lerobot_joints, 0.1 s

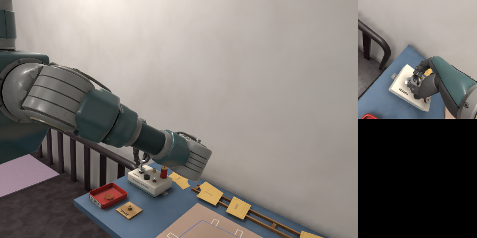R joints 55 34 -77 106 23 -82 79, 549 -53 987, 2 0 -100, 99 -15 2, 29, tips 15 25 124, 24 69 125, 6 69 125, -10 41 61, -21 40 55. Torso joints 851. Base. Camera -248 -533 1471, 88 37 -29, 41 -90 11
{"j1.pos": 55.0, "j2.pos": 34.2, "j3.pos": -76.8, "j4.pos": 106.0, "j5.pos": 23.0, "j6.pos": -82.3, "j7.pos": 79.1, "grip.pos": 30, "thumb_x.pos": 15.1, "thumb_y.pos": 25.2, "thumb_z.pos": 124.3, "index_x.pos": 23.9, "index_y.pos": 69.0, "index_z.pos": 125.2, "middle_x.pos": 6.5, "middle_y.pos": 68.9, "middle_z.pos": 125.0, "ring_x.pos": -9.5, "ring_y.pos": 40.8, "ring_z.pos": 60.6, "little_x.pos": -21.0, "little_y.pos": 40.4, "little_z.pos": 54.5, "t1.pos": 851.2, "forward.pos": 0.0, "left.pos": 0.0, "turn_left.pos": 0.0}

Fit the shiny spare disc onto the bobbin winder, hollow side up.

{"j1.pos": 54.8, "j2.pos": 34.2, "j3.pos": -76.9, "j4.pos": 105.8, "j5.pos": 22.8, "j6.pos": -82.1, "j7.pos": 79.1, "grip.pos": 15, "thumb_x.pos": 15.5, "thumb_y.pos": 29.3, "thumb_z.pos": 123.5, "index_x.pos": 23.4, "index_y.pos": 67.4, "index_z.pos": 124.4, "middle_x.pos": 6.4, "middle_y.pos": 68.0, "middle_z.pos": 125.1, "ring_x.pos": -9.6, "ring_y.pos": 41.0, "ring_z.pos": 60.6, "little_x.pos": -20.6, "little_y.pos": 40.4, "little_z.pos": 54.3, "t1.pos": 851.2, "forward.pos": 0.2, "left.pos": -0.1, "turn_left.pos": 0.0}
